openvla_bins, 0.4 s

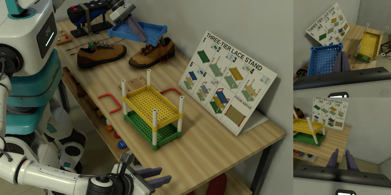R 49 243 982, 64 4 77, 66 47 -58, 30. L -12 -258 1367, 62 73 28, -39 60 -70, 3. Camera 979, -1 -77 -64

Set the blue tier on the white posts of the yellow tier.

128 128 128 128 128 128 60 113 175 69 129 154 148 0
